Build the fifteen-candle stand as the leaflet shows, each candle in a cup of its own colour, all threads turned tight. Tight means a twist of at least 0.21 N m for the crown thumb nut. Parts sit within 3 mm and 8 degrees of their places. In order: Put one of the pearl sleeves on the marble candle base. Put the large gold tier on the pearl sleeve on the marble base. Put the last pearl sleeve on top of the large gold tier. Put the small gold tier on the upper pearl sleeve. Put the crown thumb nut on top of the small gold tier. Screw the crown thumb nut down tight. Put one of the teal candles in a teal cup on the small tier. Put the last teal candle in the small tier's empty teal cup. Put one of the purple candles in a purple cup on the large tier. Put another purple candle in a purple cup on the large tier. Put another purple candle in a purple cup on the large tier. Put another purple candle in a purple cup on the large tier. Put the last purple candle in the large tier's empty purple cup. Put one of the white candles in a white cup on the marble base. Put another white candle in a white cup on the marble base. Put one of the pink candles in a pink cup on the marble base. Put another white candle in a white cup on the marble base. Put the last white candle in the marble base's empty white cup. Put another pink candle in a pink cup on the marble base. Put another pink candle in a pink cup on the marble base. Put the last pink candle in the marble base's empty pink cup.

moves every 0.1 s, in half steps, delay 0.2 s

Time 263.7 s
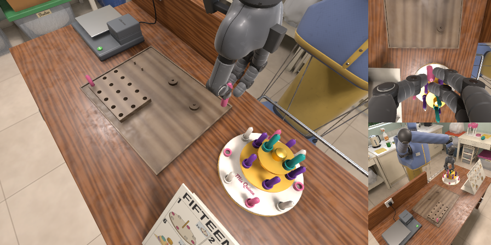C560 R529573311502600502577497564002t500486676i515515679m485507676e517458416

R591478439500506498500e529496434
R589480439
R591482441500504500500
R591488441502504500500
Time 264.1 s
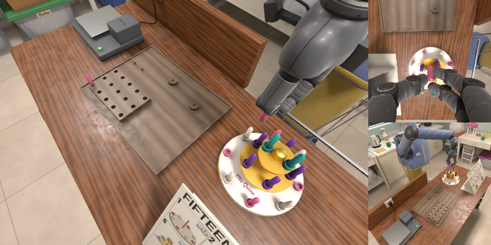C560 R548569298503600502579496561002t500486676i515515679m485507676e524457402

R591496441502504498500
R588512442500504498500e531514428
R584530445500504498500e527522428
R577552448500504500500
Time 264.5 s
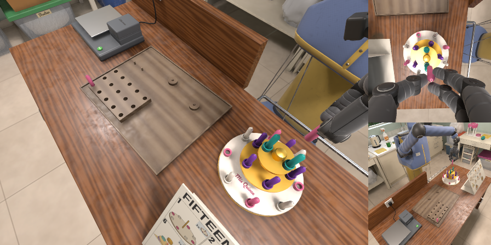C560 R567569285503600504581495559002t500486676i515515679m485507676e532457385

R568570454498504500500
R556584465
R543592474498502498500
R531598483e493562450
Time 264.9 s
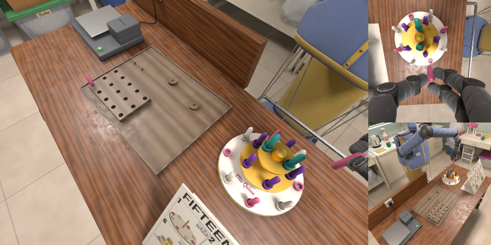C560 R581583275503600504582495557002t500486676i515515679m485507676e536466370

R522602487e492562457
R515602493e487566462
R511596495
R506574499500502500500e478566476
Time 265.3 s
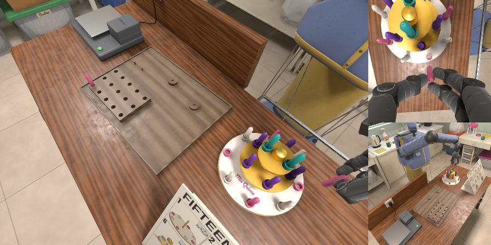C560 R587606272504600504583495556002t500486676i515515679m485507676e535480359

R504550501e480554484
R502524502
R500506502
hold
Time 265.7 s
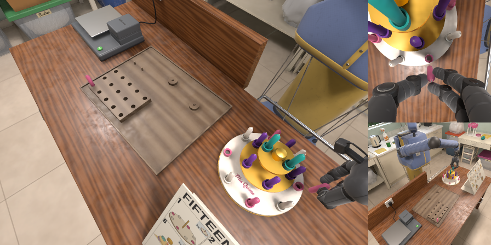C560 R587618271504600504583494555002t500486676i515515679m485507676e532490355

hold
R502498500
hold
R496500509498500500500
R487504525498500502500
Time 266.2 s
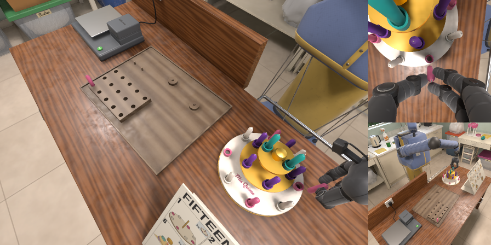C560 R587618271504600504583495555002t500486676i515515679m485507676e532490355

R484508528498500502500
R491512514
R501514504
R504514499
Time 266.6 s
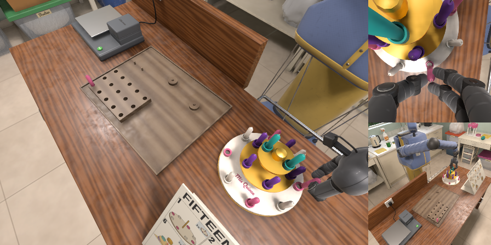C560 R584620276503600502583496556002t500486676i515515679m485507676e528491359

R504514499
R502514500
R502516502
R502516502
